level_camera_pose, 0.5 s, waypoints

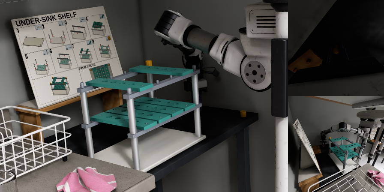R 166 530 1782, 0 100 1, 33 0 -95, 22. Base. Camera 1406, -2 25 97, 100 9 0
R542632696500600501533500405022 B500500500

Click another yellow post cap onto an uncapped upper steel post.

R538602668500600501548500412000
